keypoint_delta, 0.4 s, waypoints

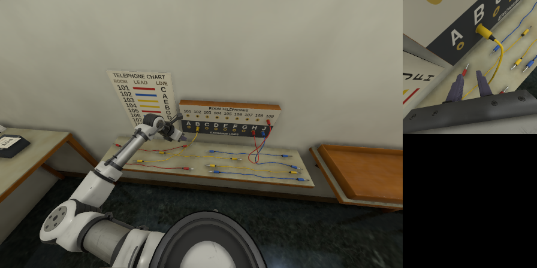R -106 537 503, 38 83 42, 76 -2 -64, 30. Base. Camera 682, 0 71 70, 100 0 0

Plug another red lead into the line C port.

R458587553559490476525492450
